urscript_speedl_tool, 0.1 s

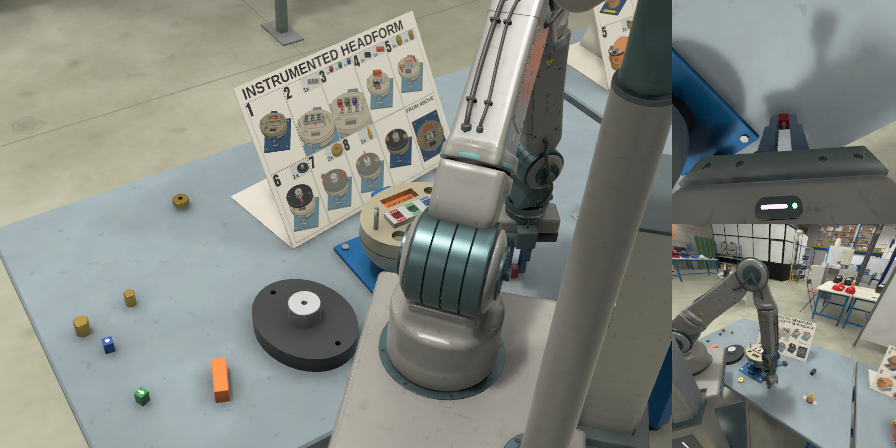R 311 1053 1080, 0 100 0, 100 0 1, 15. Base. Camera 1079, 0 66 75, 100 -1 0

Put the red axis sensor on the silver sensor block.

speedl(in_tool([0.006, -0.028, -0.106, 0.00, 0.00, -0.26]), a=5)
rq_move(255)
set_base([0.000, 0.000, 0.00])
